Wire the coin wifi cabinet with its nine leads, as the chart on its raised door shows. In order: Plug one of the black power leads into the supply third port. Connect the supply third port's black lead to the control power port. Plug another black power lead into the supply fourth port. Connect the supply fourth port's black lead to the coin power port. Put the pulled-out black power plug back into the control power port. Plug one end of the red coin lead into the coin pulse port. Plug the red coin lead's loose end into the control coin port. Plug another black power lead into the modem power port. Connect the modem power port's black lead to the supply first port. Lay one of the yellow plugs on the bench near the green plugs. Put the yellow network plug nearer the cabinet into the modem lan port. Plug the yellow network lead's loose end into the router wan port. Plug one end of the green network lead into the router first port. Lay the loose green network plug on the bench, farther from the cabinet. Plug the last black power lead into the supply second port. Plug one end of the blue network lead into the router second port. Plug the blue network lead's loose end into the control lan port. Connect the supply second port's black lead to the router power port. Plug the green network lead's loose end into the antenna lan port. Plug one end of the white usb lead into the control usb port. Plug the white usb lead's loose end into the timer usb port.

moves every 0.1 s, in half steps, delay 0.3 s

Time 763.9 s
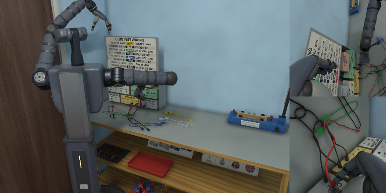C520 R495681710551571549414538535000t517536624i517557625m506545563r490543556l478542551e537611622 L422537692483597515402485485096t515512623i521394624m504394625r487393622l472396602e354534652

R522536532502506494500e489522525
R513518522e493506520
R506506511t501524490i505473486e496502510
R500502503
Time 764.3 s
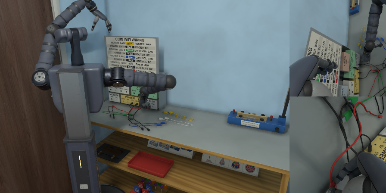C520 R504696715560564547420542543000t517536624i517557625m506545563r490543556l478542551e535617627 L423537692483597515402485485096t515512623i521394624m504394625r487393622l472396602e354534651

hold
hold
hold
R499502507
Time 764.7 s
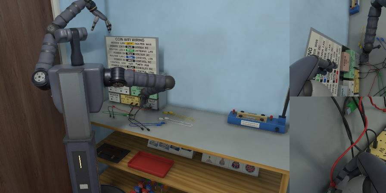C520 R505698717561564547421543544000t517536624i516557625m507545563r490543556l478542551e535618628 L422537692483597515402485485096t515512623i521394624m504394625r487393622l472396602e354534651

R498502511502500501500
R501502511
R504500511t500524490
R503500508
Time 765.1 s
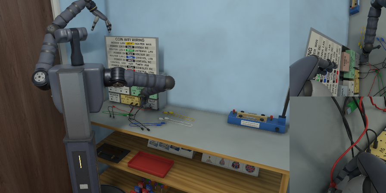C520 R505698718561564547421542544000t517536624i516557625m507545563r490543556l478542551e534618629 L422537692483597515402485485096t515512623i521394624m504394625r487393622l472396602e354534651

hold
R501502508
hold
R505502507
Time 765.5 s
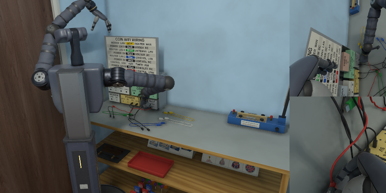C520 R505698719560564547421542544000t518536624i516557625m507545563r490543556l478542551e534619629 L422537691483597515402486485096t515512623i521394624m504394625r487393622l472396602e354534651

R511500502t497524490
R516496500
R516494503
R510494506
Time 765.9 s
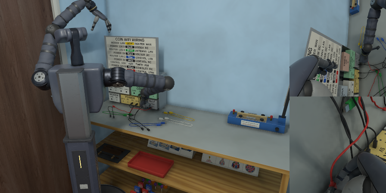C520 R505699719560564547421542544000t519536624i516557625m507545563r490543556l478542551e534619629 L422537692483597515402485485096t515512623i521394624m504394625r487393622l472396602e354534651

R508498509
R509500511
R512502510
hold
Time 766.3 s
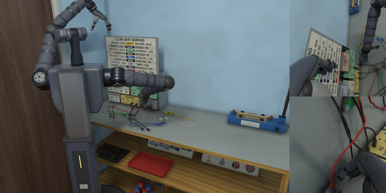C520 R505698719560564547421542544000t517536624i516556625m507545563r490543556l478542551e534618629 L422537691483597515402486485096t515512623i521394624m504394625r487393622l472396602e354534651

hold
hold
hold
R512500510
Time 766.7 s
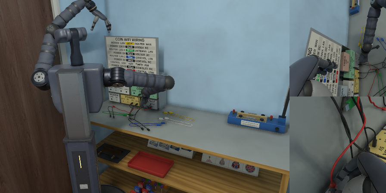C520 R505698719560565547421542544000t517536624i516556625m507545563r490543556l478542551e534618629 L422537691483597515402486485096t515512623i521394624m504394625r487393622l472396602e354534651

hold
R511500509
R507502504
R501502498
R500502494500500500500t498525489
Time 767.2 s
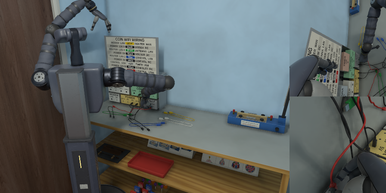C520 R505698719560564547420542544000t517535624i516556625m507545563r490543556l478542551e534618629 L422537691483597515402486485096t515512623i521394624m504394625r487393622l472396602e354534651

R498500493
R497500492
R495500493
R497500495t504525490
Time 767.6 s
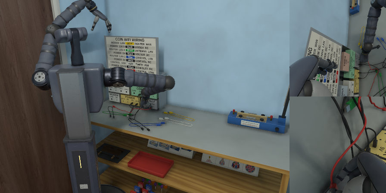C520 R505698718560564547421542544000t513536624i516556625m507545563r490543556l478542551e534618628 L423537692483597515402485485096t515512623i521394624m504394625r487393622l472396602e354534652

hold
Rt507525490
hold
hold
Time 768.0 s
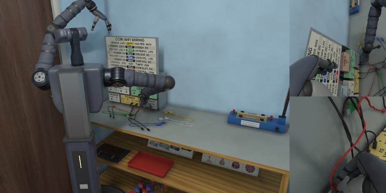C520 R505698717560564547421542544000t510536623i516556625m507545563r490543556l478542551e535618628 L422537692483597515402485485096t515512623i521394624m504394625r487393622l472396602e354534652

hold
hold
hold
hold
Rt507525489i505474487
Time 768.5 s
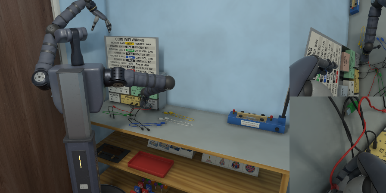C520 R505698717560564547421542544000t512536624i516556625m507545563r490543556l478542551e535618628 L422537692483597515402485485096t515512623i521394624m504394625r487393622l472396602e354534651

hold
hold
hold
R497496495
R493492486t505521492i504478490
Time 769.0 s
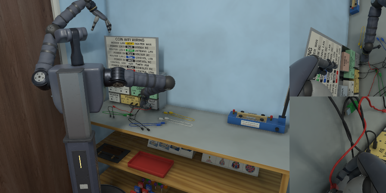C520 R505698717560564547421542544000t514536624i517556625m507545563r490543556l478542551e535618628 L422537692483597515402485485096t515512623i521394624m504394625r487393622l472396602e354534651

R485488474503500505500t505518494i503480492
R479486460509500514500t504516495i503483493
R478492455516500522500t502514495i503484493
R481502457519500530500i502485494
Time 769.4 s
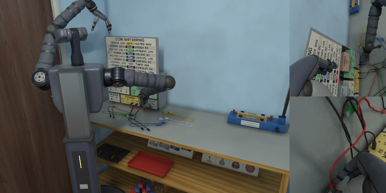C520 R503697714559565548420540544000t516535624i516557625m507545563r490543556l478542551e535617626 L422537692483597515402485485096t515512623i521394624m504394625r487393622l472396602e354534651

R485516466518500531500t500513496
R488530474516500530500t500512496i503486495
R492536482513500527500
R495538488510500522500t500512496i502487495
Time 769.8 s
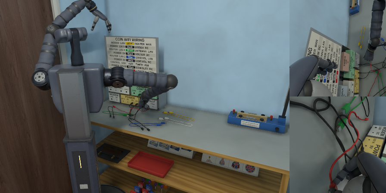C520 R499697706546568556414518548001t517535624i516557625m507545563r490543556l478542551e538613617 L422537692483597515402485485096t515512623i521394624m504394625r487393622l472396602e354534652

R498528493507500514500
R501518496t500511497
R500506500
R499502502500500500500
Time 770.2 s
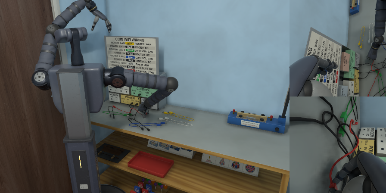C520 R497705703535571561413501549001t517535624i516557625m507545563r490543556l478542551e538617614 L423537692483597515402485485096t515512623i521394624m504394625r487393622l472396602e354534651

Ri502488495
hold
hold
hold
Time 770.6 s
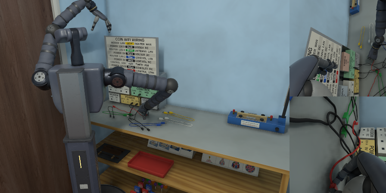C520 R497706703535571562413500549001t517534624i516556625m507545563r490543556l478542551e537618614 L422537692483597515402485485096t515512623i521394624m504394625r487393622l472396602e354534651

Rt499508498i501492498
Rt500502500i500498500
Rt500499500i500501500
Rt500497500i500502499
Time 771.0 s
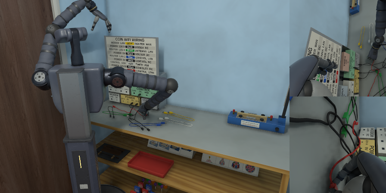C520 R497706703535571562413500549002t516534624i516557625m507545563r490543556l478542551e537618614 L422537692483597515402485485096t515512623i521394624m504394625r487393622l472396602e354534651

Rt500496499i500503499
Rt500495500i499506500m500500501r500500501l500500501
Rt499494500i499508500m500499505r500498504l500500503
Rm500499504r500499503l500499503
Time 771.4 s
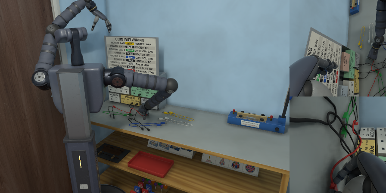C520 R497706703535571562413500549006t516532624i516559625m507545563r490543556l478542551e537618614 L422537692483597515402485485096t515512623i521394624m504394625r487393622l472396602e354534651

Rm500499507r500498506l501498505
Rm500500504l500499503
R498498499m500501504r500500504
R497492495m500500502r500500502l500500502
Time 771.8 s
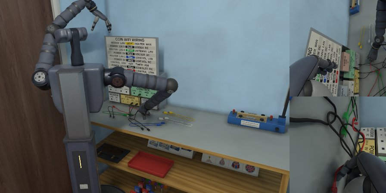C520 R497706703535571562413500549014t516526624i515567625m507544568r490541560l478540555e537618614 L422537692483597515402485485096t515512623i521394624m504394625r487393622l472396602e354534651

R495480490m500500502r500500502
R490460481m499500502r500500502
R487444475m499500502r500500502l501500501
R485442474m500500502
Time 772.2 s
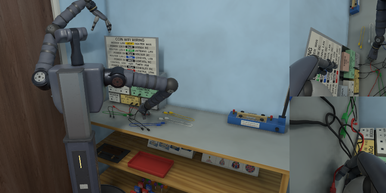C520 R497704702535571562413500549015t515526624i515568625m507544572r490541564l478540558e538616613 L423537692483597515402485485096t515512623i521394624m504394625r487393622l472396602e354534651

R487452478
R491468486m500500501l500499501
R495482493
hold
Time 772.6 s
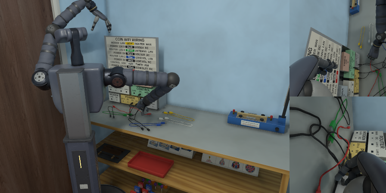C520 R494692697535571562413500549015t515526624i515568625m506544574r490541566l479540559e540606611 L422537692483597515402485485096t515512623i521394624m504394625r487393622l472396602e354534651

hold
hold
R502496504t500501500i500501500
R505490510500502500500t500506499i501496500m500500499r500500499l500500499
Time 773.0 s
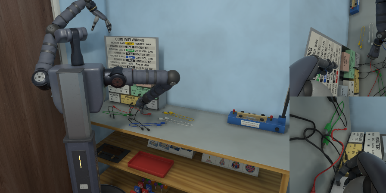C520 R493690696535571562413500549015t515526624i515568625m506543574r490540566l479539559e540604610 L423537692483597515402485485096t515512623i521394624m504394625r487393622l472396602e354534651

R507488517503510503500t500502500i500498500m500500501r499500500l501500500
R507490519506520502500t500504499i500496499m500500499r500500499
R507496517509530502500t499499500i499501500m500500501r500500501l500500501
R504498514509536502500
R502500513507538504500t500498501i500501501
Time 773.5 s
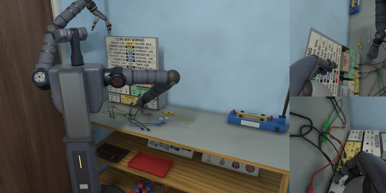C520 R494688698537570561415499553011t515529624i516566625m506543574r490540566l479539559e540605611 L422537692483597515402485485096t515512623i521394624m504394625r487393622l472396602e354534651

R502502513505538504500
R502504513503540503500r500500499
R504504514500540500500
R504506514497538500500
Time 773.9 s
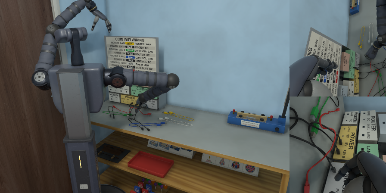C520 R496688701550568553432493573012t515528624i515567625m506543575r490540567l478539560e538613613 L422537692483597515402485485096t515512623i521394624m504394625r487393622l472396602e354534651

R504506514494538500500
R504506514492536501500
R504506511490532499500
R503502508491524498500
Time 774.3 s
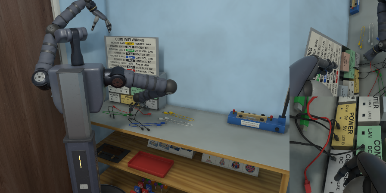C520 R498689703562569536456493590012t515528625i515566626m506543575r490540566l478539560e535625618 L422537692483597515402485485096t515512623i521394624m504394625r487393622l472396602e354534651

R502502504494516498500
R500500503
R499500502500502500500
R500500500
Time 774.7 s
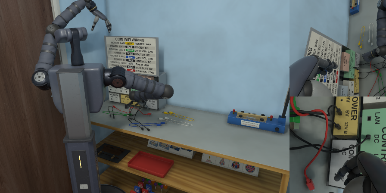C520 R499690705569571517476499597012t515528625i515566626m506543575r490540566l478539560e531632624 L422537692483597515402485485096t515512623i521394624m504394625r487393622l472396602e354534651

hold
hold
R500506500
R503516500
R503532500500502500500
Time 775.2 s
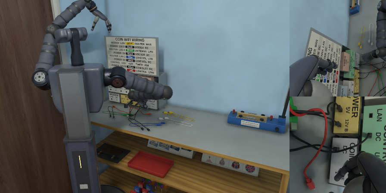C520 R499691705569571516478500598012t515528625i515566626m506543575r490540566l478539560e530633624 L422537692483597515402485485096t515512623i521394624m504394625r487393622l472396602e354534651

R503546500
R504550501
R506546500
R503536500500502500500
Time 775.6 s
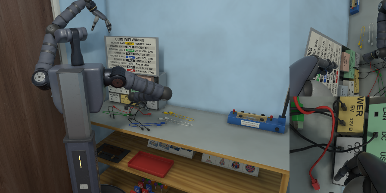C520 R499697705569571515479500598012t515528625i515566626m506543575r490540566l478539560e529636624 L422537692483597515402485485096t515512623i521394624m504394625r487393622l472396602e354534651

R503522500
R502512501
R500506500
hold
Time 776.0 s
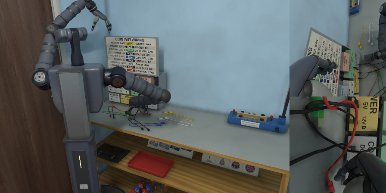C520 R500705705569571514480500598012t515528625i515566626m506543575r490540566l478539560e527640624 L423537692483597515402485485096t515512623i521394624m504394625r487393622l472396602e354534651

hold
R500500500
hold
Rt500505500i500496500
R500500500t500506500i500495500
R500500500498498499500t500506500i500495500
Rt500505500i500494500
